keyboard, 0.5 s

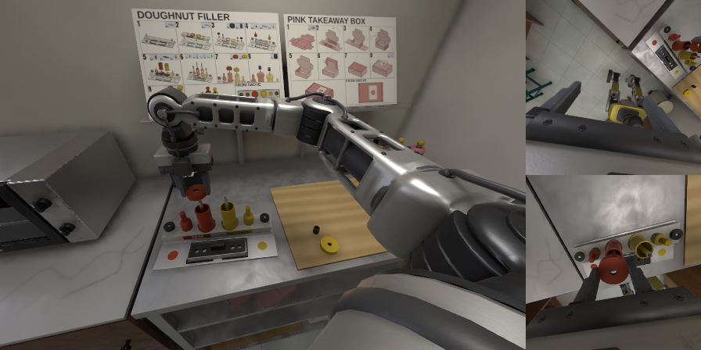R -173 300 344, 1 100 0, 99 -1 11, 49. L -335 21 21, 0 100 0, 79 0 61, 110. Base. Head -38 36. Camera 489, 0 59 81, 100 0 0

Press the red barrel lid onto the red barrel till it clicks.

R> f9 x10
